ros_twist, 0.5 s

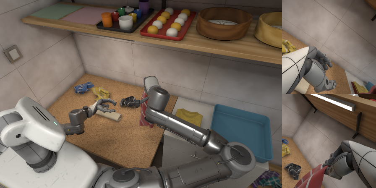R 588 -103 1183, 41 25 -88, 75 46 48, 0, tips 17 40 135, 26 50 134, 4 48 134, -11 47 60. L 557 128 989, 41 -85 -34, -90 -43 -1, 39, tips 14 -23 134, 25 -79 135, 7 -79 135, -11 -43 71. Base. Camera -28 -374 1806, 64 33 -69, 41 -91 -5

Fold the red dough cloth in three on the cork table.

right_twist: {linear: {x: 0.001, y: 0.000, z: 0.000}, angular: {x: 0.00, y: 0.00, z: 0.24}}
right_gripper: {position: 0.000}
right_thumb: {thumb_x: 0.000, thumb_y: 0.000, thumb_z: 0.000}
right_index: {index_x: 0.000, index_y: 0.000, index_z: 0.000}
right_middle: {middle_x: 0.000, middle_y: 0.000, middle_z: 0.000}
right_ring: {ring_x: 0.000, ring_y: 0.000, ring_z: 0.000}
left_twist: {linear: {x: 0.011, y: -0.055, z: -0.018}, angular: {x: -0.13, y: -0.06, z: -0.13}}
left_gripper: {position: 0.039}
left_thumb: {thumb_x: 0.000, thumb_y: 0.000, thumb_z: 0.000}
left_index: {index_x: 0.000, index_y: 0.000, index_z: 0.000}
left_middle: {middle_x: 0.000, middle_y: 0.000, middle_z: 0.000}
left_ring: {ring_x: 0.000, ring_y: 0.000, ring_z: 0.000}
cmd_vel: {linear: {x: 0.000, y: 0.000}, angular: {z: 0.000}}
